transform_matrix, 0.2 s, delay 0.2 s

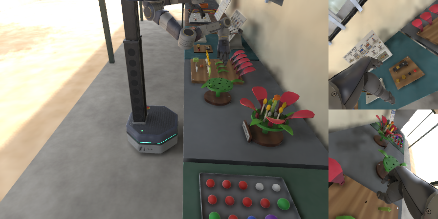R 538 -318 985, 1 -1 -100, 1 -100 1, 14, tips 16 27 124, 15 67 125, 6 43 74, -10 41 66, -22 39 59. L 370 371 1112, -1 0 -100, -100 0 1, 96, tips 15 12 123, 21 -106 124, 4 -106 125, -13 -107 122, -28 -104 102. Base. Camera 272 -1591 1519, -8 81 -58, 100 9 -2
right matrix: 1.000 0.006 0.008 0.538 0.006 -1.000 -0.009 -0.318 0.008 0.009 -1.000 0.985; gripper: 0.014; thumb: 0.016 0.027 0.124; index: 0.015 0.067 0.125; middle: 0.006 0.043 0.074; ring: -0.010 0.041 0.066; little: -0.022 0.039 0.059
left matrix: 0.001 -1.000 -0.008 0.370 -1.000 -0.001 0.001 0.371 -0.001 0.008 -1.000 1.112; gripper: 0.096; thumb: 0.015 0.012 0.123; index: 0.021 -0.106 0.124; middle: 0.004 -0.106 0.125; ring: -0.013 -0.107 0.122; little: -0.028 -0.104 0.102
base: 0.000 0.000 0.000

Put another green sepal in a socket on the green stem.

right matrix: 0.999 0.005 -0.052 0.531 0.005 -1.000 0.000 -0.226 -0.052 0.000 -0.999 0.911; thumb: 0.016 0.026 0.124; ring: -0.010 0.040 0.066; little: -0.021 0.038 0.059
left matrix: 0.001 -1.000 -0.008 0.370 -1.000 -0.001 -0.001 0.371 0.001 0.008 -1.000 1.112
